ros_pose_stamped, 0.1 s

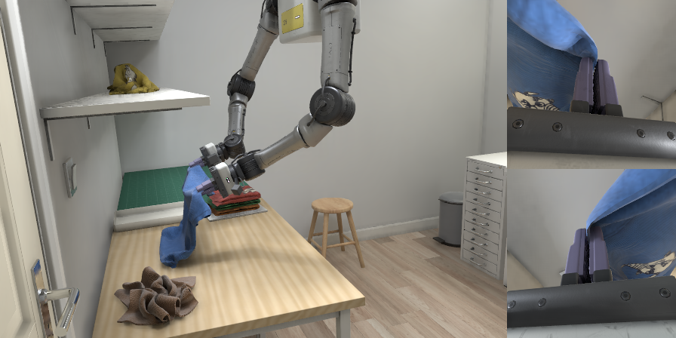R 448 -146 263, 94 0 -33, -33 1 -94, 3. L 458 128 240, 95 -1 -32, 32 0 95, 3. Base. Camera 604 1384 576, -24 -95 -22, -96 26 -6
right_pose: {position: {x: 0.4475, y: -0.1460, z: 0.2633}, orientation: {x: -0.575, y: 0.579, z: -0.408, w: 0.410}}
right_gripper: {position: 0.0026}
left_pose: {position: {x: 0.4578, y: 0.1285, z: 0.2401}, orientation: {x: 0.578, y: 0.573, z: 0.411, w: 0.412}}
left_gripper: {position: 0.0034}
base: {forward: 0.0000, left: 0.0000, turn_left: 0.000}

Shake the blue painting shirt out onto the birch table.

right_pose: {position: {x: 0.4168, y: -0.1459, z: 0.2366}, orientation: {x: -0.581, y: 0.584, z: -0.401, w: 0.401}}
right_gripper: {position: 0.0005}
left_pose: {position: {x: 0.4299, y: 0.1288, z: 0.2160}, orientation: {x: 0.584, y: 0.581, z: 0.399, w: 0.402}}
left_gripper: {position: 0.0002}
